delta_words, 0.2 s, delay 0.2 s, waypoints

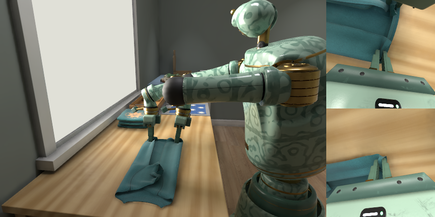R -62 404 910, -2 100 -8, 16 8 98, 10. L 58 403 890, -19 98 -4, 16 7 98, 9. Base. Camera 419, 0 27 96, 100 1 0

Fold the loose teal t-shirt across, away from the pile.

R left 2 down 2 near 3 tipaway 0 close 4 L left 1 down 2 near 2 tipaway 0 close 3 B500500500
